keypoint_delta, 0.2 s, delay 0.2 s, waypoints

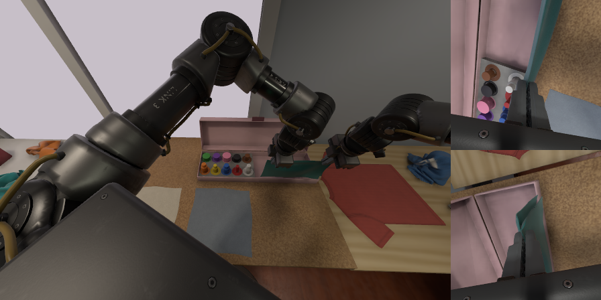R 397 465 373, 0 95 31, -2 31 -95, 2. L 194 466 377, 0 95 31, -3 31 -95, 2. Base. Head 30 47. Camera 1461, 0 73 68, 100 0 0

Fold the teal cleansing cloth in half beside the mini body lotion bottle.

R500505556501496509501496518 L500505556500499510500493517 B500500500 E500501
